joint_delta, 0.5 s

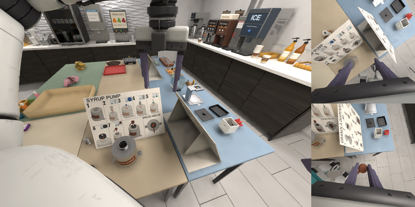R joints 125 63 -94 125 -71 89 33, 387 -217 360, 26 15 -95, 50 -87 0, 32. L joints 137 37 -111 95 -54 96 -110, 427 185 410, 1 0 -100, 28 -96 1, 88. Torso joints 395. Base. Head 30 40. Camera 144 42 594, 66 38 -64, 50 -87 0

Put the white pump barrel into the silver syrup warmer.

R500500500500500501500490 L513594381519438438779478 B500500500 E500500
